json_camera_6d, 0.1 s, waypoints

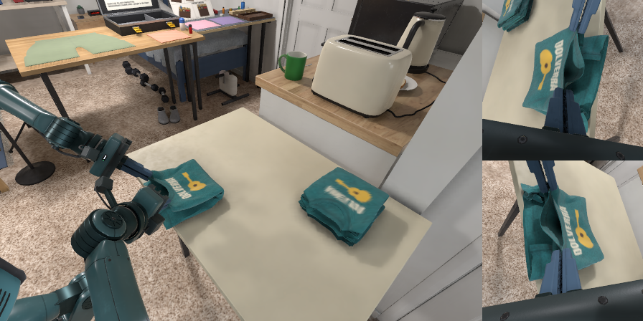R -188 102 591, 17 -7 98, 59 -79 -16, 2. L -256 38 657, 78 50 38, -58 80 14, 3. Base. Camera 553, 3 -74 -67
{"right": {"position": [-0.188, 0.102, 0.591], "rotation": [-0.788, -0.608, 0.096, 0.591, -0.791, -0.158], "gripper": 0.002}, "left": {"position": [-0.256, 0.038, 0.657], "rotation": [0.232, 0.331, -0.915, -0.580, 0.802, 0.144], "gripper": 0.003}, "base": [0.000, 0.000, 0.000]}

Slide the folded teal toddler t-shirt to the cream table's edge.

{"right": {"position": [-0.197, 0.106, 0.586], "rotation": [-0.796, -0.598, 0.093, 0.584, -0.800, -0.142], "gripper": 0.000}, "left": {"position": [-0.263, 0.042, 0.652], "rotation": [0.223, 0.344, -0.912, -0.593, 0.790, 0.153], "gripper": 0.002}, "base": [-0.001, 0.000, 0.000]}
